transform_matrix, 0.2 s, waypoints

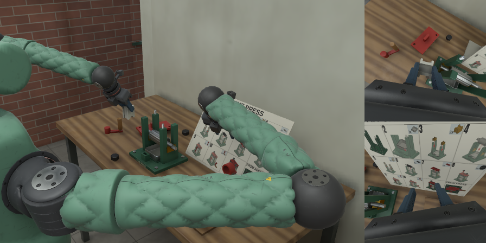R 737 -291 205, 57 5 -82, 9 -100 0, 50. L 710 173 200, 59 2 -81, 4 -100 0, 30. Base. Camera -270 -845 784, 73 54 -42, 60 -80 0
right matrix: 0.813 0.092 0.575 0.737 0.075 -0.996 0.054 -0.291 0.577 -0.001 -0.816 0.205; gripper: 0.050
left matrix: 0.810 0.038 0.586 0.710 0.030 -0.999 0.024 0.173 0.586 -0.002 -0.810 0.200; gripper: 0.030
base: 0.000 0.000 0.000

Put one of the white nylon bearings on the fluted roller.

right matrix: 0.812 0.088 0.577 0.737 0.073 -0.996 0.050 -0.291 0.580 0.002 -0.815 0.205
left matrix: 0.807 -0.096 0.582 0.725 -0.079 -0.995 -0.054 0.135 0.585 -0.003 -0.811 0.230; gripper: 0.020
